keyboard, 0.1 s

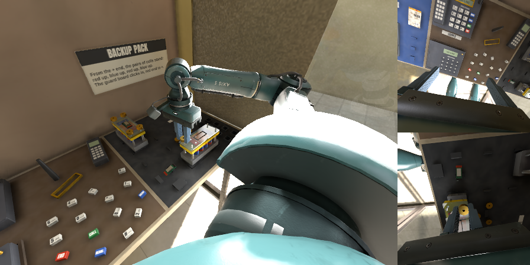R -51 336 385, 0 100 1, -82 0 57, 21. L -412 154 96, 0 100 0, 60 0 80, 110. Base. Head -53 39. Camera 437, 0 63 77, 100 0 0

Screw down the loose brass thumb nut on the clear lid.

R> e10 z15
